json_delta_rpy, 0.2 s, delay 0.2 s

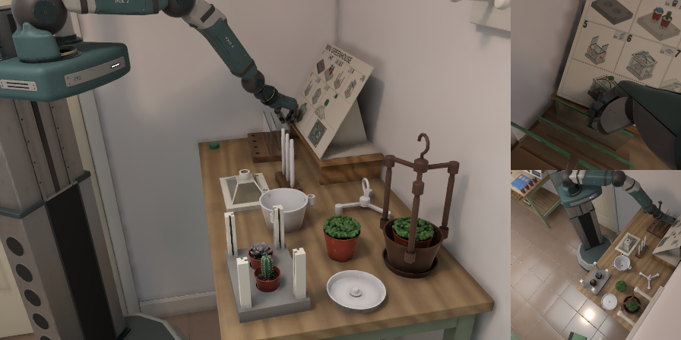R 413 637 106, -20 39 -90, 88 48 2, 0, tips 16 39 124, 24 53 125, 7 53 125. Base. Camera 940 -798 652, -37 82 -43, 92 39 -5

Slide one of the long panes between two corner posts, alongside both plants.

{"arm": {"position": {"x": 0.2, "y": -0.1, "z": 18.4}}}
